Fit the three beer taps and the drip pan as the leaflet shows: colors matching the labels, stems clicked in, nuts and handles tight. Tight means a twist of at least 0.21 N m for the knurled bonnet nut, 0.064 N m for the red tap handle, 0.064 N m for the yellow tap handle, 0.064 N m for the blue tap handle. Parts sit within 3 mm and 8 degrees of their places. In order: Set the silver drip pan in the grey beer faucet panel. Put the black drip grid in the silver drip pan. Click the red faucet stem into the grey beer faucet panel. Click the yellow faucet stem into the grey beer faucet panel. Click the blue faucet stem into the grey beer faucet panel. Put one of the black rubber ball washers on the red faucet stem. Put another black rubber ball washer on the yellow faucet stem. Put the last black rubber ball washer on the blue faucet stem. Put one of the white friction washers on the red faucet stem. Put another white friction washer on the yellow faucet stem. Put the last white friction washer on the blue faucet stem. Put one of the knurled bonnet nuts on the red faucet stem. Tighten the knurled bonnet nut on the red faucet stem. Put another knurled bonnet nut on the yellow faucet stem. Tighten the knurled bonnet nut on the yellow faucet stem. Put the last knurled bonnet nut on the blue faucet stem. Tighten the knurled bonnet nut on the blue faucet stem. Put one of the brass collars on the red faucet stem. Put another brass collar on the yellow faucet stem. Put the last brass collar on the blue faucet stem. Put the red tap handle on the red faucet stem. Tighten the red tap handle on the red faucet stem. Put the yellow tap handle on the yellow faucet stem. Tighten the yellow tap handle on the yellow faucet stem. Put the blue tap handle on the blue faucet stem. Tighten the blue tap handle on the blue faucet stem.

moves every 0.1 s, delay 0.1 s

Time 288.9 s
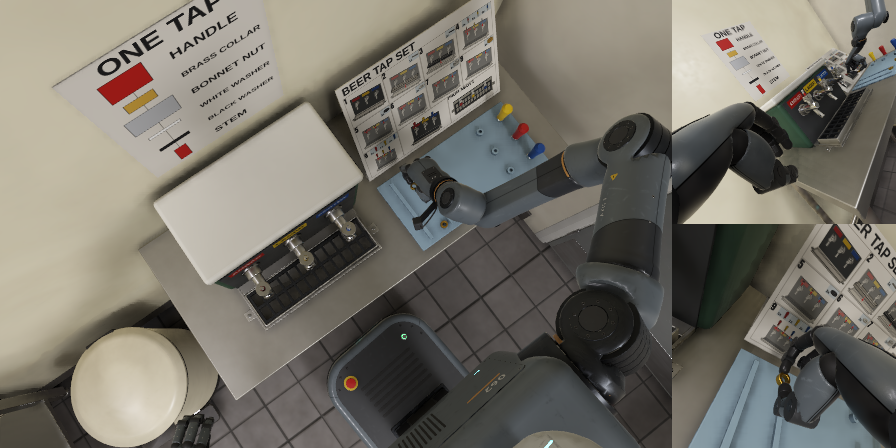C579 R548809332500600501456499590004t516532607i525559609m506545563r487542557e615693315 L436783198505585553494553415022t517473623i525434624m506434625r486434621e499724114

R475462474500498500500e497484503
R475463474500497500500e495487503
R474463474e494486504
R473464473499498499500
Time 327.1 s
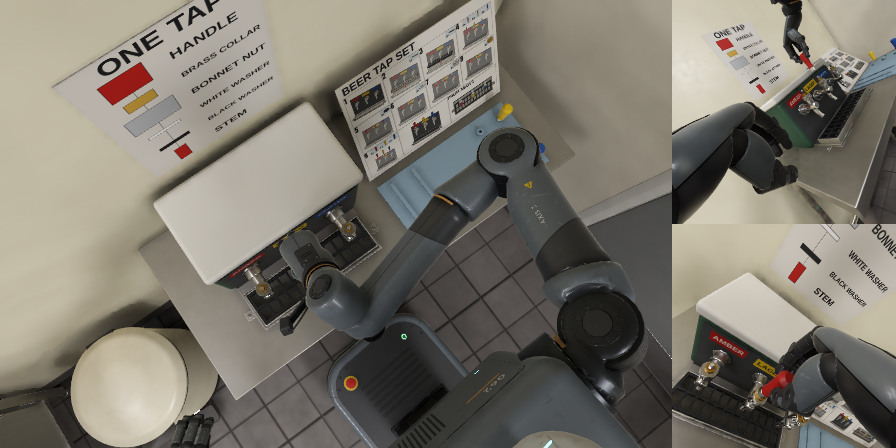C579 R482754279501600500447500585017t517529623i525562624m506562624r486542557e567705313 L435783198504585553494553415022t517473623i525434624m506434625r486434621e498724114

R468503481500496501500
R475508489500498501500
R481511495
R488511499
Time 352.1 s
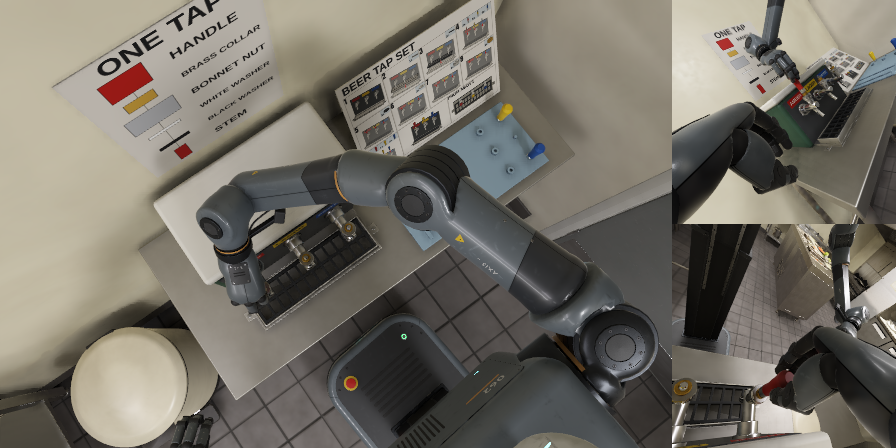C579 R464763270500600500514500401018t517529624i525563625m506564624r487540566e532672295 L435783198505585553494553415022t517473623i525434624m506434625r486434621e498724114

R500499499500547501500t501512497m500495499r500500497
R499499499499554501500r500500497
R499499500499556501500
R498499500500556501500r500500497
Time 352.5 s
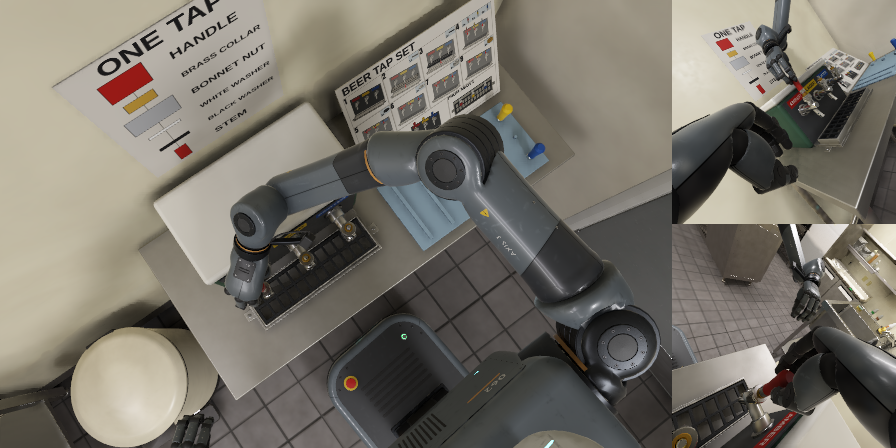C579 R464763270501600500453500412016t516530623i525563625m506563624r487540562e542665305 L436783199505585553494553415022t517473623i525434624m506434625r486434621e498724114

R498499500500555501500
R498499500500555501500
R498499500500555501500t502513496r500501498e489482485
R498499500501556500500
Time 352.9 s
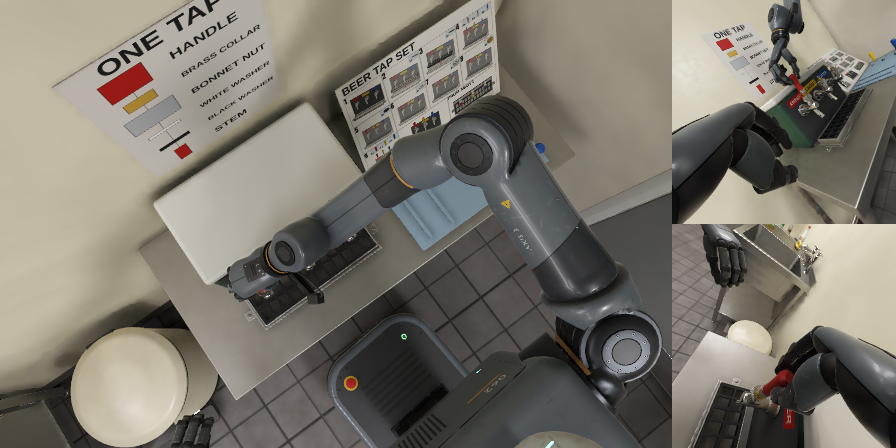C579 R464763269501600499403500476016t516530624i525563625m506563624r487540559e546655305 L436783198505585553494553415022t517473623i525434624m506434625r486434621e498724114

R498499501501556500500
R498499501501555500500r500501499e473498472
R498499501501555500500
R498499501501556500500e473511471
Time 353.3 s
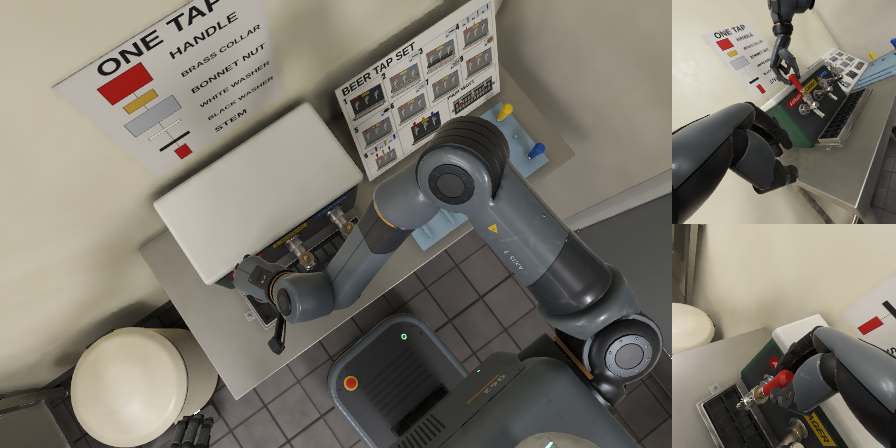C579 R464763269500600498417501556016t517530623i525563625m506563624r487542557e537652295 L435783198504585553494553415022t517473623i525434624m506434625r486434621e498724114

R499499502501556500500e478525481
R500499502501556499500
R500499502500555499500t501512497m500497499r500501499
R501499501501547499500t500506498i500497499m500499499 L501500502
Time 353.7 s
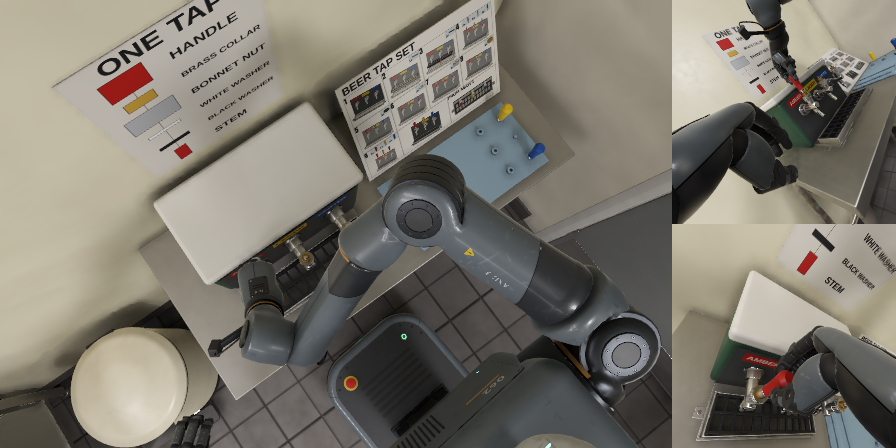C579 R464763270500600499487501599016t517529623i525562625m506562624r487542557e527661287 L435783198504585553494553415022t517473623i525434624m506434625r486434621e498724114

R501499501501535500500t499500500i500501500m500501500r500499500
R501499501500513500500t500499500m500501500r500499501
R501499500500488500500t500499500i500502500m500502500
R501499501500467500500t501498500i500503500m500503500e507482509
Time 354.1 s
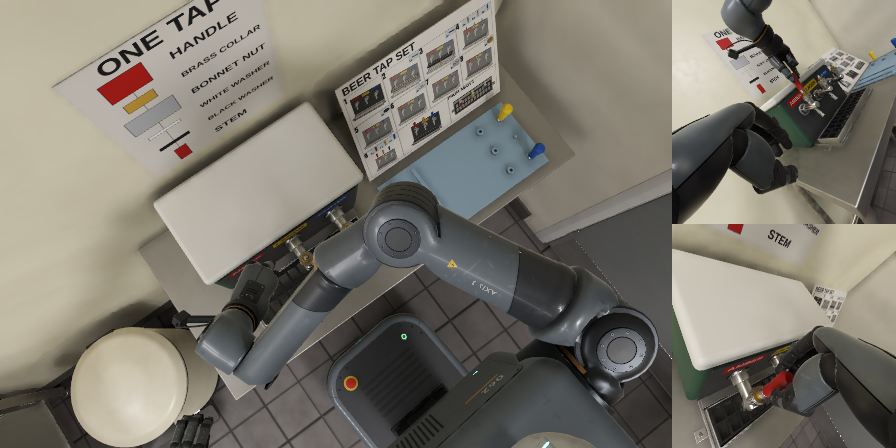C579 R464763270500600500536500593019t516527624i525563625m506563624r487542557e523669283 L435783199505585553494553415022t517473623i525434624m506434625r486434621e498724114

R500499500500452500500t500498500i500504500m500503500 L501499500
R499500499500445500500t500498499 L500499499
R500500499500444500500m500501500e521477522
R501500499499443500500
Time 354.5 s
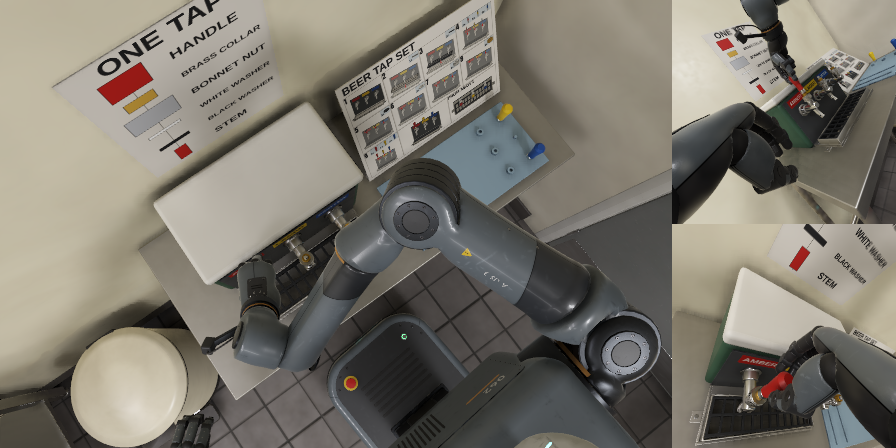C579 R463763270500600501475500597026t517525624i525567625m506566624r487542557e528661289 L435783198505585553494553416022t517473623i525434624m506434625r486434621e498724114

R501500499499443500500t500501500i500501500r500500501e527486526
R501501499499443500500
R501501499500443500500i500501500r500499502e526498524
R501501499500443500500
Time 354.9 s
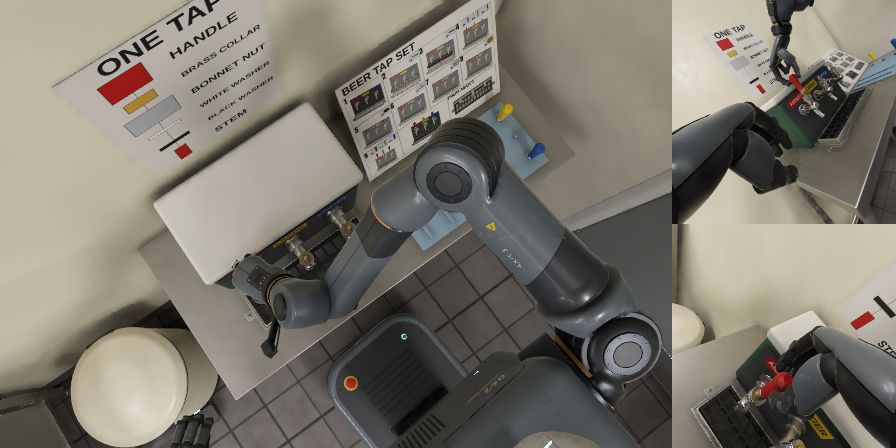C579 R463763270500600500411500546027t517524623i525568625m506567624r487542558e539654299 L435783198505585553494553416022t517473623i525434624m506434625r486434621e498724114

R501500500499443499500
R502500501499444499500r500500501
R501501501499444500500
R501501500499443500500m500501500r500500503
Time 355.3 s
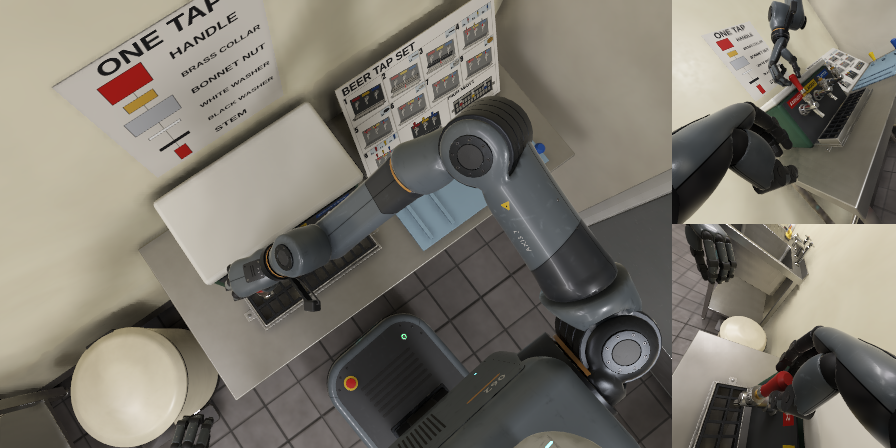C579 R463763270501600501406501465026t517525623i525569625m506567624r487541559e546656305 L435783198504585553494553415022t517473623i525434624m506434625r486434621e498724114

R501500499499443499500i500498500m500500501r500499507
R501500499500443499500t500504500i499494499m500496500
R501500499500444499500
R501500500500452499500i500495500m500495500
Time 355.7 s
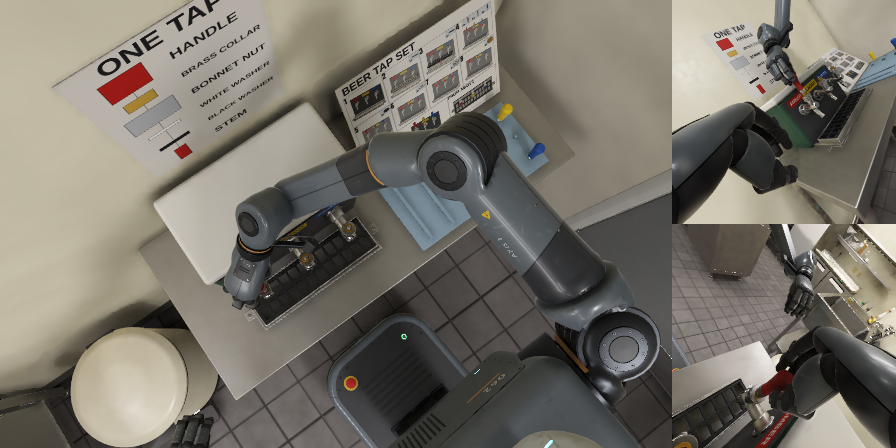C579 R463763270500600501464500407024t517526623i525566625m506566625r487540566e539664302 L435783198504585553494553415022t517473623i525434624m506434625r486434621e498724114

R501500500499464499500t500499500i500501500m500499500e482524482
R501500500500486499500t500504499i500498499m500499499r500500499e494516495
R501500500500510500500t501510497i500495498m500497498r500500497
R501500501500532500500t501512497i500494498m500496498
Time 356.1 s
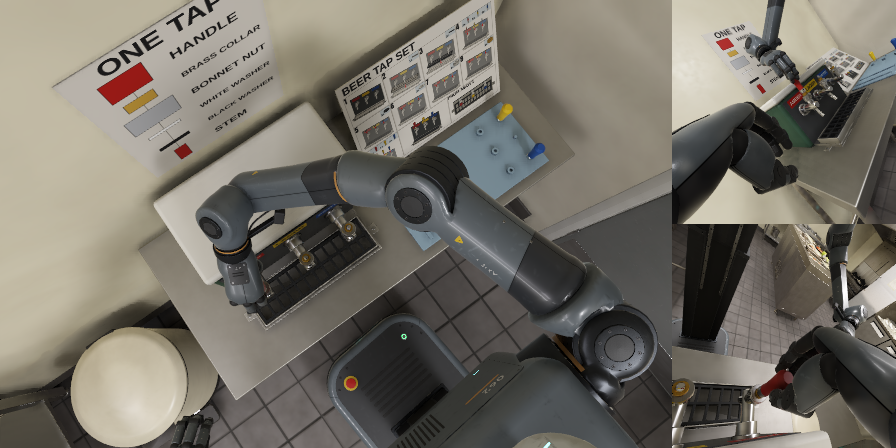C579 R463763269500600500513500401020t517527623i525564624m506563624r487540566e532672295 L435783198505585553494553415022t517473623i525434624m506434625r486434621e498724114

R502500501500547500500r500500497 L502500501
R501499499500554501500i499494499m500496499r500500497 L501500500
R500499499499555501500r500500497
R500499499499555501500t502510498i499493499r500500497
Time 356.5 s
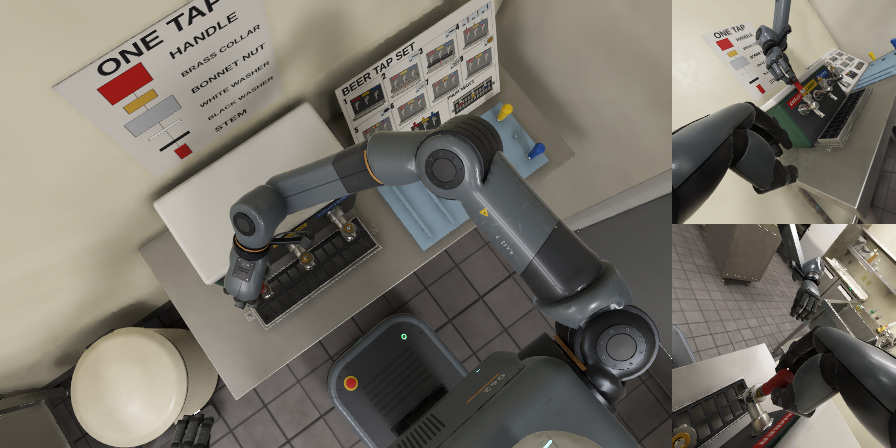C579 R463763270500600501452501412016t516530623i525564624m506561623r487540563e542665305 L436783199505585553494553415022t517473623i525434624m506434625r486434621e498724114

R500499499500555501500r500500497
R499499498500556500500e497475490
R499499499500556500500t502512497r500501498
R500499499501555500500e480485477
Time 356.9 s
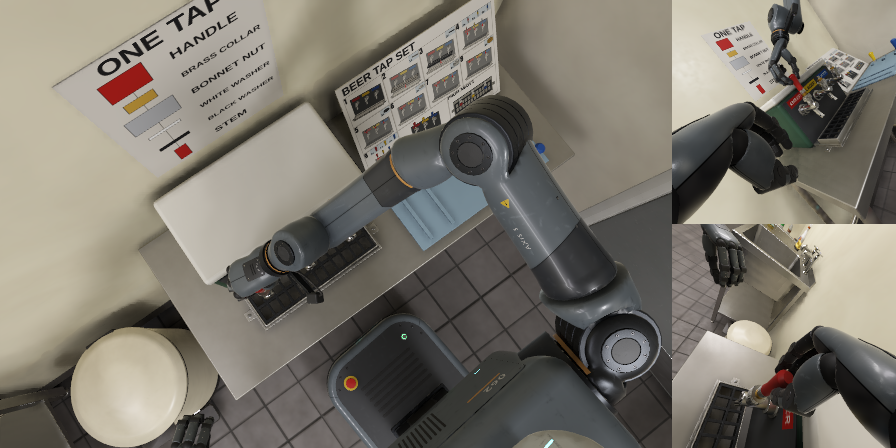C579 R463763270500600499403500477017t516528623i525563625m506560624r487540559e546655305 L436783199505585553494553415022t517473623i525434624m506434625r486434621e498724114

R499499499501555500500e474489471
R499499499501556500500t503512497r500501499e471495468
R499499500501555500500
R499500500501555500500e473512472
